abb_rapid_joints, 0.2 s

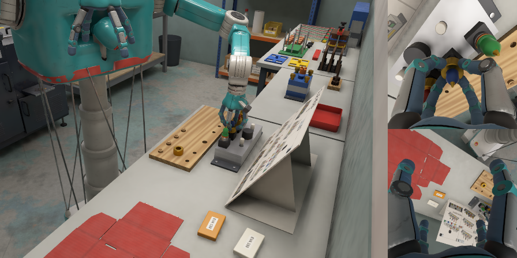R joints 97 60 -62 103 111 -104 -22, 416 -199 1242, 0 0 -100, 0 100 0, 126, tips 0 -73 123, 72 0 123, 0 72 123, -72 0 123. L joints 59 49 -69 91 -106 79 -21, 475 245 901, 0 0 -100, 27 -96 0, 28, tips 0 21 123, 21 0 123, 0 -20 123, -20 0 123. Torso joints 541. Base. Camera 1009 -571 1434, -57 65 -50, 73 68 6
T_ROB_R: MoveAbsJ [96.9,59.5,-62.5,102.8,110.7,-104.0,-22.0], vmax, fine, tool0;
T_ROB_R: g_MoveTo 126.1;
T_ROB_R: Set_thumb [0.0,-72.5,123.2];
T_ROB_R: Set_index [72.4,0.0,123.3];
T_ROB_R: Set_middle [0.0,72.4,123.3];
T_ROB_R: Set_ring [-72.4,0.0,123.3];
T_ROB_L: MoveAbsJ [58.6,48.6,-69.0,90.9,-106.4,79.2,-21.2], vmax, fine, tool0;
T_ROB_L: g_MoveTo 27.6;
T_ROB_L: Set_thumb [0.0,20.6,122.6];
T_ROB_L: Set_index [20.7,0.0,122.9];
T_ROB_L: Set_middle [0.0,-20.4,122.7];
T_ROB_L: Set_ring [-20.3,0.0,122.6];
Set_torso [540.5];
Set_base [0.0,0.0,0.0];

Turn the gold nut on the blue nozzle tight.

T_ROB_L: MoveAbsJ [60.2,49.4,-71.5,91.1,-105.1,77.2,-49.7], vmax, fine, tool0;
T_ROB_L: g_MoveTo 12.3;
T_ROB_L: Set_thumb [0.0,6.1,115.1];
T_ROB_L: Set_index [-1.3,1.0,110.9];
T_ROB_L: Set_middle [1.0,0.6,111.7];
T_ROB_L: Set_ring [0.2,1.0,111.6];
Set_base [-0.1,0.0,0.0];
